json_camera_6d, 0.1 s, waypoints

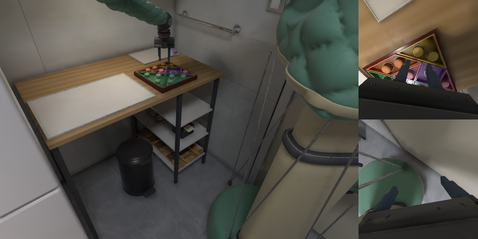R 727 382 1108, -4 48 88, 100 5 2, 110. L -87 -353 1224, -3 79 62, 100 0 6, 40. Base. Camera 1405, 4 -79 -62
{"right": {"position": [0.727, 0.382, 1.108], "rotation": [0.029, -0.879, 0.477, 0.999, 0.046, 0.022], "gripper": 0.110}, "left": {"position": [-0.087, -0.353, 1.224], "rotation": [-0.043, -0.617, 0.786, 0.998, 0.000, 0.055], "gripper": 0.040}, "base": [0.000, 0.000, 0.000]}

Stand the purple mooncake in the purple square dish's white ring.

{"right": {"position": [0.727, 0.382, 1.108], "rotation": [0.028, -0.880, 0.474, 0.999, 0.042, 0.019], "gripper": 0.110}, "left": {"position": [-0.069, -0.405, 1.293], "rotation": [-0.050, -0.618, 0.784, 0.998, -0.001, 0.063], "gripper": 0.040}, "base": [0.000, 0.000, 0.000]}
